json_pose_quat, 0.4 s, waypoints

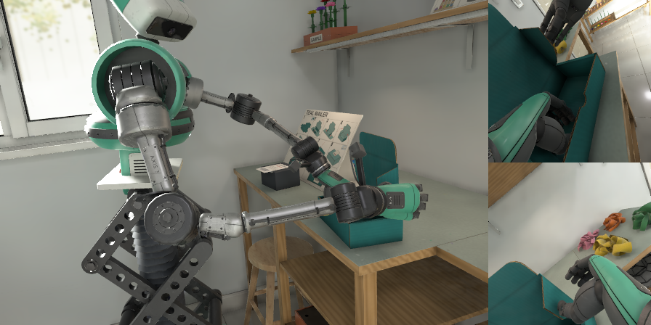R 585 -252 139, 39 88 -27, 91 -41 -1, 40, tips 15 18 124, 21 73 125, 4 73 125, -12 73 122, -28 75 109. L 506 -90 18, 2 -2 -100, -74 68 -3, 17, tips 14 -31 124, 21 -63 125, 4 -64 125, -12 -63 122, -28 -66 109. Base. Camera 179 -1002 422, 7 97 -23, 99 -10 -9
{"right": {"position": [0.585, -0.252, 0.139], "rotation": [0.334, -0.670, -0.429, -0.506], "gripper": 0.040, "thumb": [0.015, 0.018, 0.124], "index": [0.021, 0.073, 0.125], "middle": [0.004, 0.073, 0.125], "ring": [-0.012, 0.073, 0.122], "little": [-0.028, 0.075, 0.109]}, "left": {"position": [0.506, -0.090, 0.018], "rotation": [0.006, -0.402, 0.915, -0.013], "gripper": 0.017, "thumb": [0.014, -0.031, 0.124], "index": [0.021, -0.063, 0.125], "middle": [0.004, -0.064, 0.125], "ring": [-0.012, -0.063, 0.122], "little": [-0.028, -0.066, 0.109]}, "base": [0.000, 0.000, 0.000]}

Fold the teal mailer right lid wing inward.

{"right": {"position": [0.592, -0.216, 0.138], "rotation": [0.403, -0.604, -0.512, -0.459], "gripper": 0.034, "thumb": [0.015, 0.020, 0.125], "index": [0.021, 0.068, 0.125], "middle": [0.004, 0.069, 0.125], "ring": [-0.012, 0.069, 0.122], "little": [-0.028, 0.072, 0.109]}, "left": {"position": [0.506, -0.089, 0.002], "rotation": [0.008, -0.402, 0.915, -0.016], "gripper": 0.015, "thumb": [0.019, -0.034, 0.124], "index": [0.021, -0.064, 0.125], "ring": [-0.012, -0.064, 0.122]}}
